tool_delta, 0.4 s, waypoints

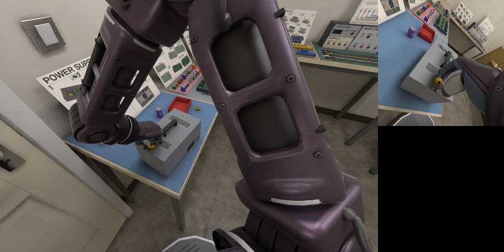R -116 354 266, 0 100 0, 64 0 77, 17, tips 13 25 104, 21 53 105, 5 55 105, -8 34 52, -17 33 47. Base. Head -31 46. Camera 483, 0 72 70, 100 0 0

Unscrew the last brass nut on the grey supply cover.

R499500499500500400485t499516495i498493498m500494498r500500497l500500497 B500500500
